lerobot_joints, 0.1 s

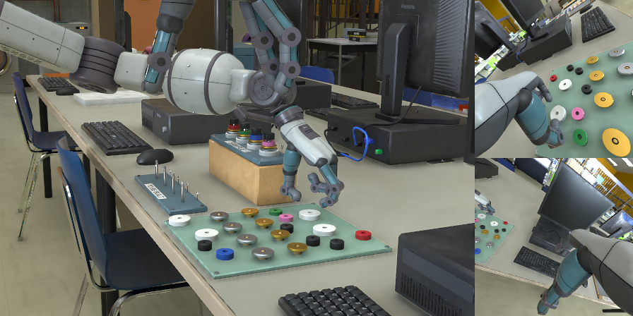R joints 83 90 -39 129 75 -72 41, 585 -420 342, 0 0 -100, 100 0 0, 119, tips 21 -14 152, 30 130 154, 6 130 155. L joints 91 33 -70 78 76 -50 -17, 860 72 28, 3 -2 -100, -59 81 -3, 29, tips 24 -24 133, 25 -92 135, 8 -55 93. Torso joints 405. Base. Camera 459 -1159 428, 19 95 -23, 98 -20 1
{"right_j1.pos": 82.7, "right_j2.pos": 89.9, "right_j3.pos": -39.1, "right_j4.pos": 128.8, "right_j5.pos": 75.0, "right_j6.pos": -72.3, "right_j7.pos": 41.2, "right_grip.pos": 100, "right_thumb_x.pos": 21.3, "right_thumb_y.pos": -13.6, "right_thumb_z.pos": 151.9, "right_index_x.pos": 29.9, "right_index_y.pos": 129.6, "right_index_z.pos": 153.6, "right_middle_x.pos": 5.7, "right_middle_y.pos": 130.2, "right_middle_z.pos": 154.5, "left_j1.pos": 90.6, "left_j2.pos": 33.4, "left_j3.pos": -69.8, "left_j4.pos": 78.5, "left_j5.pos": 75.8, "left_j6.pos": -50.5, "left_j7.pos": -16.8, "left_grip.pos": 25, "left_thumb_x.pos": 24.0, "left_thumb_y.pos": -23.8, "left_thumb_z.pos": 133.3, "left_index_x.pos": 24.5, "left_index_y.pos": -92.3, "left_index_z.pos": 135.4, "left_middle_x.pos": 8.3, "left_middle_y.pos": -54.5, "left_middle_z.pos": 93.3, "t1.pos": 404.9, "forward.pos": 0.0, "left.pos": 0.0, "turn_left.pos": 0.0}

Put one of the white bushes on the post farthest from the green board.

{"right_j1.pos": 82.6, "right_j2.pos": 90.0, "right_j3.pos": -39.3, "right_j4.pos": 128.8, "right_j5.pos": 74.9, "right_j6.pos": -72.1, "right_j7.pos": 41.2, "right_grip.pos": 100, "right_thumb_x.pos": 21.2, "right_thumb_y.pos": -13.5, "right_thumb_z.pos": 151.9, "right_index_x.pos": 30.0, "right_index_y.pos": 129.5, "right_index_z.pos": 153.6, "right_middle_x.pos": 5.7, "right_middle_y.pos": 130.2, "right_middle_z.pos": 154.5, "left_j1.pos": 90.5, "left_j2.pos": 33.3, "left_j3.pos": -70.6, "left_j4.pos": 78.0, "left_j5.pos": 76.0, "left_j6.pos": -49.6, "left_j7.pos": -16.9, "left_grip.pos": 24, "left_thumb_x.pos": 24.3, "left_thumb_y.pos": -23.1, "left_thumb_z.pos": 134.1, "left_index_x.pos": 24.5, "left_index_y.pos": -92.2, "left_index_z.pos": 135.5, "left_middle_x.pos": 8.3, "left_middle_y.pos": -54.0, "left_middle_z.pos": 93.2, "t1.pos": 406.1, "forward.pos": 0.0, "left.pos": 0.2, "turn_left.pos": 0.0}
